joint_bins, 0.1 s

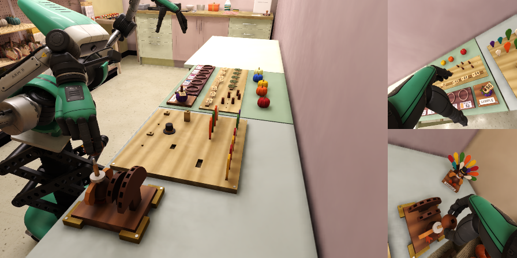R joints 78 106 -17 120 79 -116 75, 381 -487 179, 0 0 -100, 39 -92 0, 33, tips 15 23 124, 24 71 125, 6 72 125, -10 42 56, -22 42 51. L joints 155 47 -82 91 95 -104 45, 519 196 313, 0 0 -100, -100 0 0, 96, tips 15 12 123, 21 -106 124, 4 -106 125, -13 -107 122, -28 -104 102. Torso joints 85. Base. Camera 600 -956 502, 2 86 -52, 100 -1 2

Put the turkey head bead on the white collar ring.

129 132 124 129 129 131 130 48 128 128 128 128 128 128 128 128 128 128 128 128 128 128 128 128 128 128 128 128 128 128 255 128 128 128 128 128 128 128 128 128 128 128 128 128 128 128 128 128 128 128
